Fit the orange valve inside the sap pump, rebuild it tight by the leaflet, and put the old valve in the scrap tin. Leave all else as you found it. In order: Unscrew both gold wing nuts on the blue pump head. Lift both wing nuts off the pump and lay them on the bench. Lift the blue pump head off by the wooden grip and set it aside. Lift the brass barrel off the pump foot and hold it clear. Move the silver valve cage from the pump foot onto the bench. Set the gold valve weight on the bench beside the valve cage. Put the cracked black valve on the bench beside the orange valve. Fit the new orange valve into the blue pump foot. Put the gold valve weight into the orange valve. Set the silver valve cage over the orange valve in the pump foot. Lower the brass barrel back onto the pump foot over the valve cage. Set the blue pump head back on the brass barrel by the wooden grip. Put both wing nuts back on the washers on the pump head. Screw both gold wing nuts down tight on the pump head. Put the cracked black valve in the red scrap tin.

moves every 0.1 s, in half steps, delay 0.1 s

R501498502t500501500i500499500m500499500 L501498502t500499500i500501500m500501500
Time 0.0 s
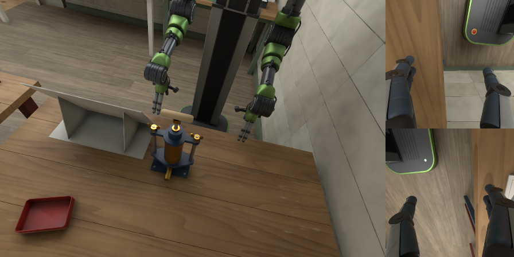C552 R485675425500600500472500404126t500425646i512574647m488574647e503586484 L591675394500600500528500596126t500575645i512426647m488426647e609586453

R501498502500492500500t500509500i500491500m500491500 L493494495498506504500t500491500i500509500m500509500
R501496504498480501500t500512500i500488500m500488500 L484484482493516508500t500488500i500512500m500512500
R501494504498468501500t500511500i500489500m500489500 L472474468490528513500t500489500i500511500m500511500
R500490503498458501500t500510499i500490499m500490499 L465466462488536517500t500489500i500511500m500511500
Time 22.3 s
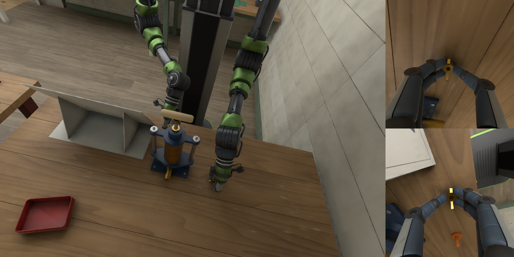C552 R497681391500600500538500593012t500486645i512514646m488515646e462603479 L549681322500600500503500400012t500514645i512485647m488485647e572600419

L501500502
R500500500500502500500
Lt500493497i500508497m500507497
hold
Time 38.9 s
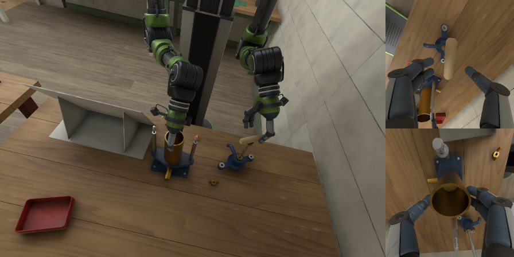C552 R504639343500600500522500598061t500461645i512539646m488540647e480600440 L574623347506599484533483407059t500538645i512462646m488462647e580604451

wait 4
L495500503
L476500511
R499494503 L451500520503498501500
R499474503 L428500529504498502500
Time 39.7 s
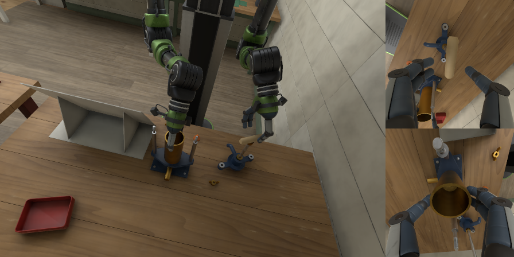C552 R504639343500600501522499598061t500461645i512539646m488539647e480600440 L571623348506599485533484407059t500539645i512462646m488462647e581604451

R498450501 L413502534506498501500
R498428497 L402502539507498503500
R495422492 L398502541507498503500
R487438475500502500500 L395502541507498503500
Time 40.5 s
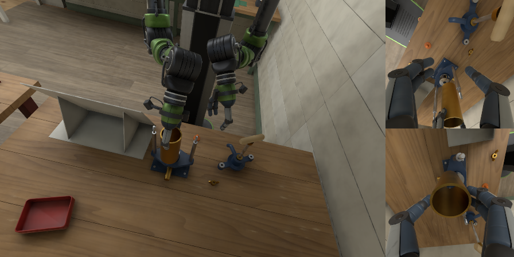C552 R500625335500600500524500597061t500461645i512539646m488539647e481597432 L540625360504600491536490407059t500539645i512462646m488462647e580604445

R395494458498512501500 L398538515508498505500
R383494484498512501500 L405552504507498503500
R378494502500510500500 L413564494508498505500
R379492511500510500500 L419570485507498503500
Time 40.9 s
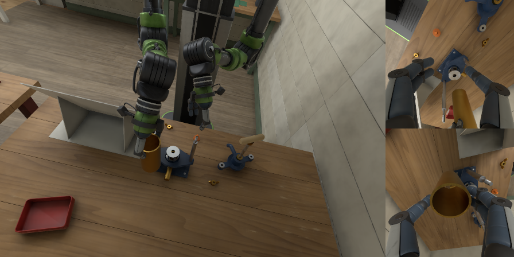C552 R479625327500600500531500595061t500461645i512539646m488539647e475595426 L521633361502600496538495408059t500539645i512462646m488462647e572604438

R382492516498508501500 L426570476507498503500
R393490519498508501500 L433566467505498504500
R404492521500508500500 L443558458505498504500
R419490518500508500500 L456544450
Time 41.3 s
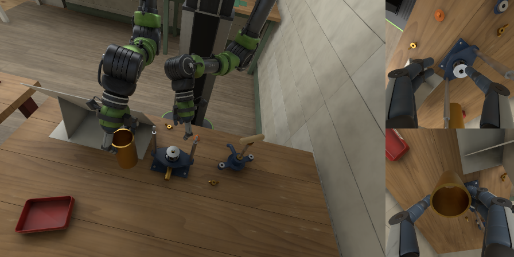C552 R462625329500600500535500594061t500461645i512539646m488539647e471596428 L510644357501600499539499408059t500539645i512462646m488462647e566602433

R433490517 L471530443
R457492511 L484516441
L494506447
L500500462
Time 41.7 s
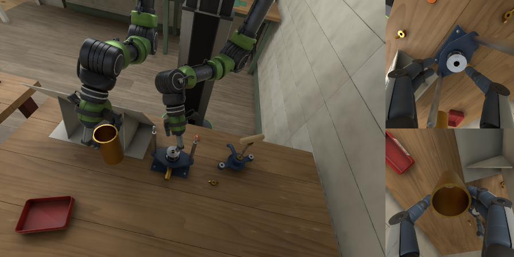C552 R451624331500600500538500593061t500461645i512539646m488539647e467597429 L504649347500600501539500408059t500539645i512462646m488462647e559600425

hold
R502494503 L503498493
hold
hold
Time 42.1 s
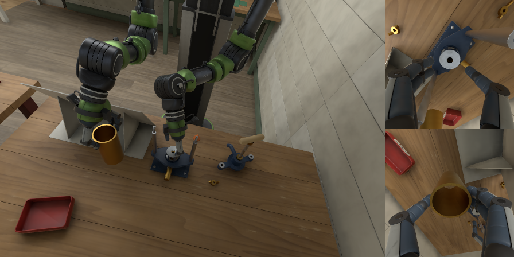C552 R451624332500600500538500593061t500461645i512539646m488539647e467597429 L504649343500600500539500408059t500539645i512462646m488462647e557599422

hold
R501494502500502500500
hold
hold
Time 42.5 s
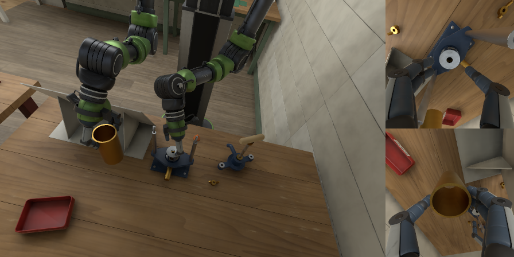C552 R451624332500600500538500592061t500461645i512539646m488539647e467597429 L504649343500600500539500408059t500539645i512462646m488462647e557599422

hold
L501498502
hold
R504494502
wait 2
R503494501
hold
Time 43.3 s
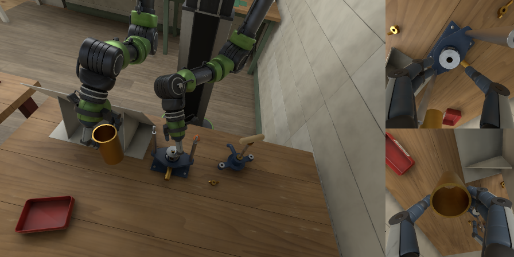C552 R451624332500600500539500592061t500461645i512539646m488539647e467597429 L504649343500600500539500408059t500539645i512462646m488462647e557599422

hold
hold
L502516503
L502534503
L504548502
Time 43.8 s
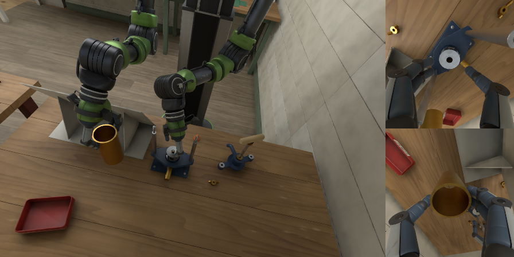C552 R451624331500600500539500592061t500461645i512539646m488539647e467597429 L504650343500600500539500408059t500539645i512462646m488462647e557599422

L503546501
L503540501
L501530502
L501518502
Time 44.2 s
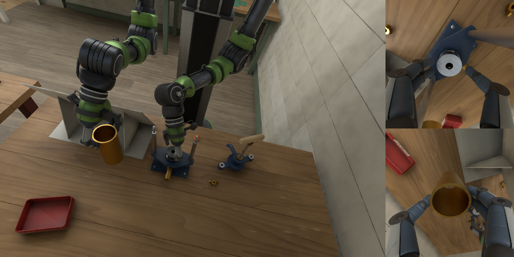C552 R451624331500600500539500592061t500461645i512539646m488539647e467597429 L505658343500600500539500408059t500539645i512462646m488462647e557599422

L501508502
hold
hold
hold
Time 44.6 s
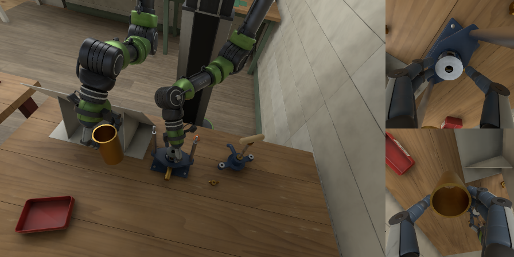C552 R451624331500600500539500592061t500461645i512539646m488539647e467597429 L504661343500600500539500408059t500539645i512462646m488462647e557599422

hold
hold
Rt500527494i500477495 L504498502
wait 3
Lt500496500i500504500m500504500
Lt500495500i500505500m500505500
Lm500505500
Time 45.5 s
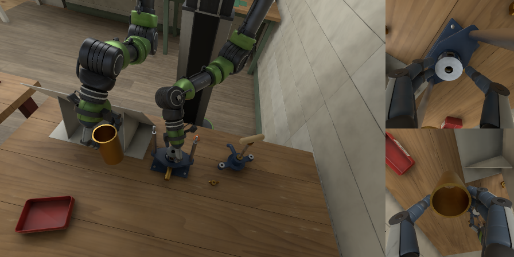C552 R451624331500600500539500592061t500461645i512539646m488539647e467597429 L505661343500600500539500408056t500537645i512464647m488464647e557599422

Lt500495500i500505500m500505500
Lt500496500i500505500m500505500
Lt500495500i500505500m500505500
Lt500500501i500501500m500501500
Lt500496499i500503499m500503499
Lt500491498i500506499m500507499
Lt500487497i500509498m500510498
L503494501
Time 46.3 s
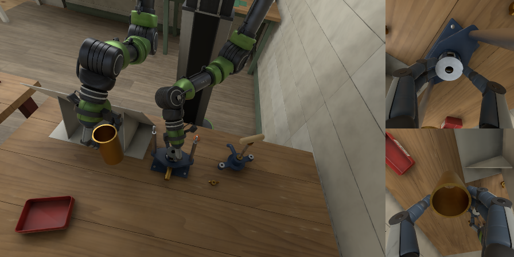C552 R451624331500600500539500592061t500461645i512539646m488539647e467597429 L505661343500600500539500408045t500532645i512469646m488469647e557599422

L501470502t500488497i500510498m500511498
L502446503
L502434515
L503442531
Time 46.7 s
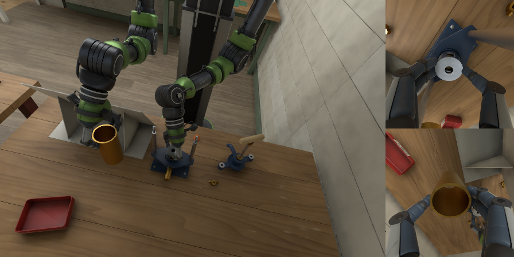C552 R451624331500600500539500592061t500461645i512539646m488539647e467597429 L505657343500600500539500408044t500531645i512470646m488469647e557599422

L510464560
L523488585
L551514591
L580534584
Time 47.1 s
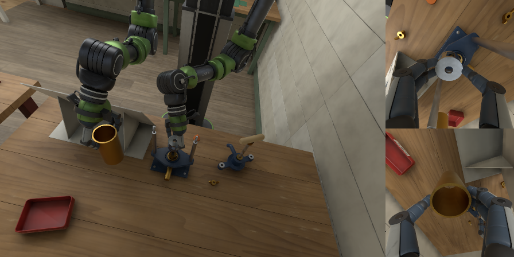C552 R451624331500600500539500592061t500461645i512539646m488539647e467597429 L506650351500600500539500408044t500530645i512470646m488469647e561601428

L602548570
L613556558
L618556550
L621554544
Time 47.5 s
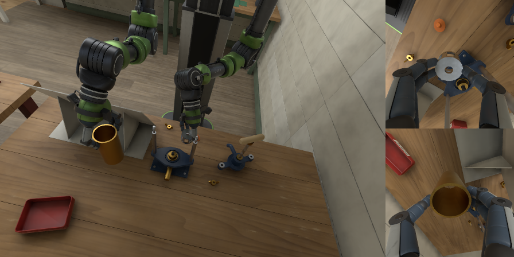C552 R451624331500600500539500592061t500461645i512539646m488539647e467597429 L521657364500600500539500408044t500530645i512470646m488469647e575604441

L623542528
L624532511
L617522494
L605520483
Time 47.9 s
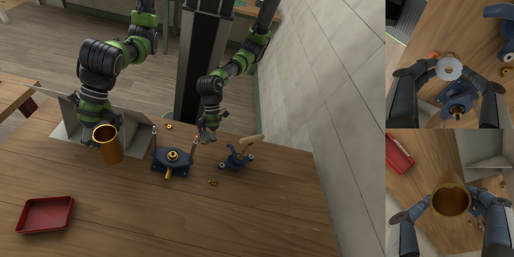C552 R451624331500600500539500592061t500461645i512539646m488539647e467597429 L542665369500600500539500408044t500530645i512470646m488469647e586603454

R501494502 L577530484
L549542488
L523546495
L511538498
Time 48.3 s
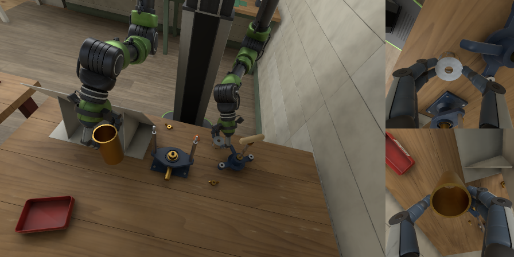C552 R451624331500600500539500592061t500461645i512539646m488539647e467597429 L556670366500600500539501408044t500530645i512470646m488469647e586603460

L503524501
L501512502
hold
L501502502
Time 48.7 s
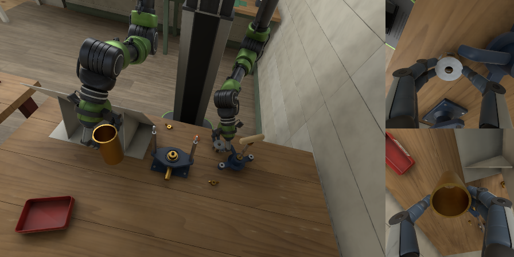C552 R451624331500600500539500592061t500461645i512539646m488539647e467597429 L557676366500600500539500408044t500530645i512470646m488469647e586603459

hold
hold
hold
Lt500491498i500507498m500508498
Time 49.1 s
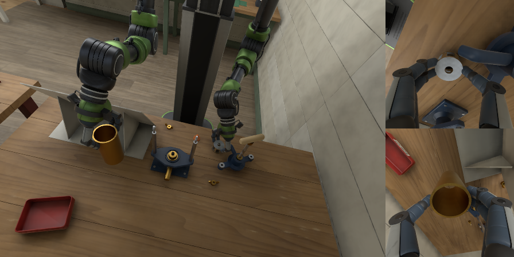C552 R451624331500600500539500592061t500461645i512539646m488539647e467597429 L558676366500600500539500408044t500530645i512470646m488469647e586603459

L499496503t500497500i500502500m500503500
L499494503t500501500i500499500m500499500
L499490503t500502500i500498500m500498500
L495472503t500503500i500497500m500497500
L484452501500498500500t500504500i500496500m500496500
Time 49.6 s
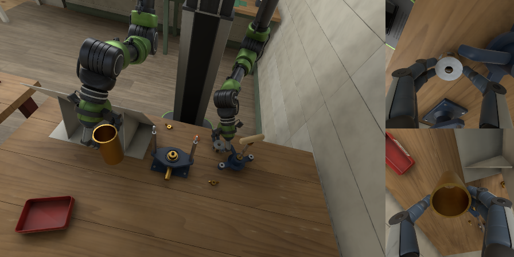C552 R451624331500600500539500592061t500461645i512539646m488539647e467597429 L557675366500600500539500408048t500533645i512468647m488467647e586603459

L452446500500496500500t500506500i500494500m500494500
L420452497500494500500
L392462495500492500500t500504500
L380468494500490500500
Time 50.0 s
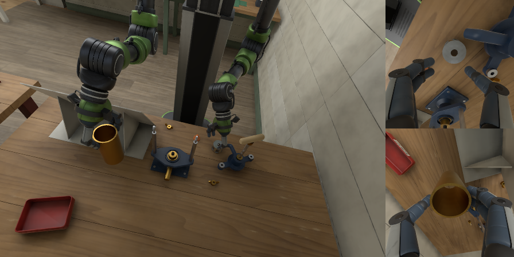C552 R451624331500600500539500592061t500461645i512539646m488539647e467597429 L549667365500600500541500409059t500538645i512463647m488462647e586603456

L374470493501490502500
L373468494501490502500
L374466493501490502500
L378464488500490500500
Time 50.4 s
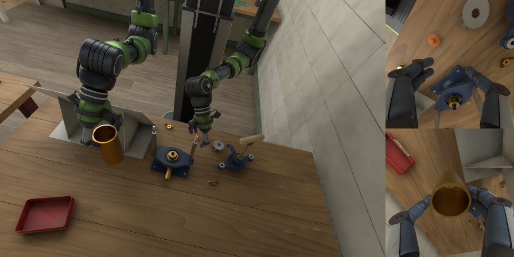C552 R451624331500600500539500592061t500461645i512539646m488539647e467597429 L524661363500600500548500412061t500539645i512462647m488461647e576604441

L390460473500492500500
L404456454501492502500
L435464435
L459476422
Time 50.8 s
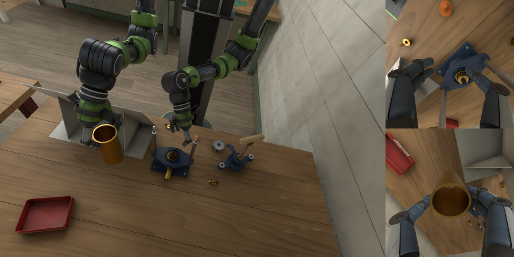C552 R451624331500600500539500592061t500461645i512539646m488539647e467597429 L508655358500600500551500414061t500539645i512462647m488461647e565602433

L484490423
L495496432
L501498457
L502498477
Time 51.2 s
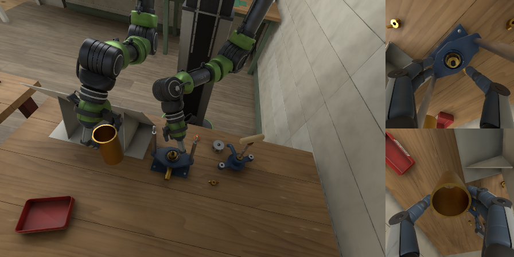C552 R451624331500600500539500592061t500461645i512539646m488539647e467597429 L505654344500600501552501415061t500539645i512462647m488461647e556598421

L503498493
hold
hold
hold
hold
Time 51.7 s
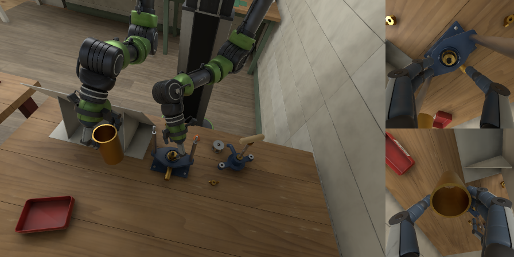C552 R451624331500600500539500592061t500461645i512539646m488539647e467597429 L505654343500600500552500415061t500539645i512462647m488461647e556598421

L501510502t500492500i500508500m500508500
L501520502t500488500i500512500m500512500
L501528502t500492500i500507500m500508500
L501530502m500504499
Rt500526495 L503530501t500497500i500503500m500504500
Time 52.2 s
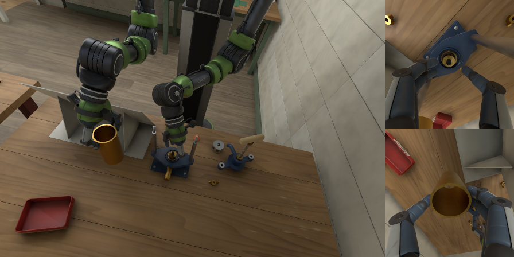C552 R451624331500600500539500592061t500461645i512539646m488539647e467597429 L505657343500600500552500415043t500530645i512471647m488470647e556598421

L503532501t500497499m500503499
L502530499t500492498i500506499m500506499
L501528502t500499500i500501500m500501500
L501518502t500495499i500504499m500504499
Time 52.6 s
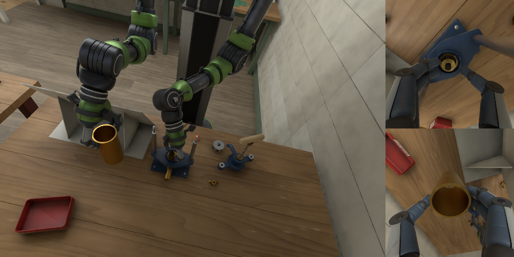C552 R451624331500600500539500592061t500460645i512538646m488539647e467597429 L505662343500600500552500415036t500527645i512473647m488474646e555598420

Lt500502501i500499500m500499500
Lm500499500
Lm500498501
hold
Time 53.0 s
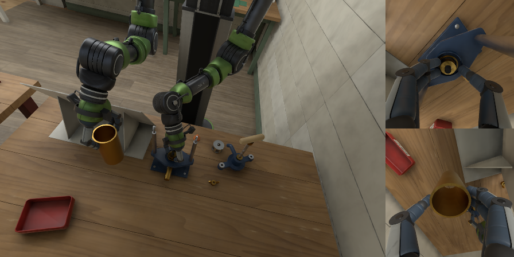C552 R451624331500600500539500592061t500460645i512538646m488539647e467597429 L505665343500600500552500415035t500526645i512474646m488474646e555597420

hold
Lt500496500i500504500m500505500
hold
Lm500505500
Lt500496500i500504500m500505500
Lt500496500i500504500m500505500
Lt500496500m500505500
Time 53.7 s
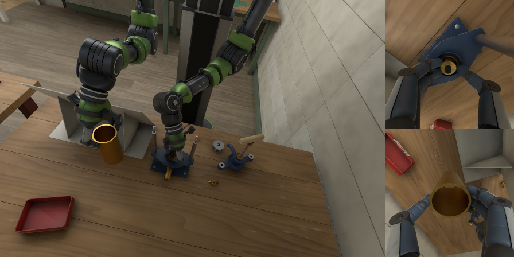C552 R451624331500600500539500592061t500460645i512538646m488539647e467597429 L505665343500600500552500415026t500522645i512479646m488480647e555598420

Lt500501500i500504500m500502500
Lt500498499i500501500m500502499
Lt500495498i500503499m500504498
Lt500490497i500504498m500506498
L501484502t500491497i500505498
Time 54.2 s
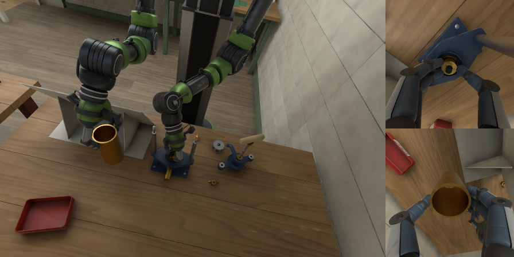C552 R451624331500600500539500592061t500460645i512538646m488539647e467597429 L505665343500600500552500415023t500521645i512480646m488482646e555598420

L501460502t500492498
L501444509i500506498m500506498
L502444522
L507460548
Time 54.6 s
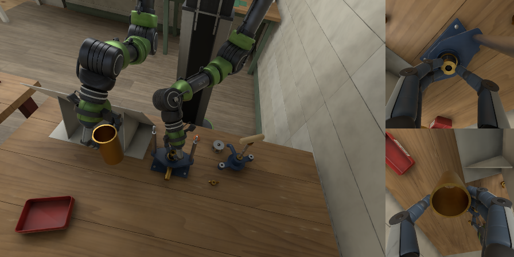C552 R451624331500600500539500592061t500460645i512538646m488539647e467597429 L505660343500600500552500415021t500519645i512480646m488482646e556598420

L511482576
L527512590
L549542587
L577562565
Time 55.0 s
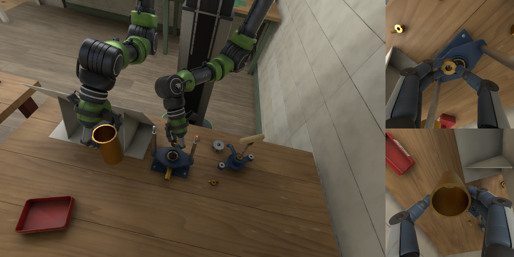C552 R451624331500600500539500592061t500460645i512538646m488539647e467597429 L506656353500600500552500414021t500519645i512480646m488482646e561601428

L599564532
L612554500
L617540475
L612534467
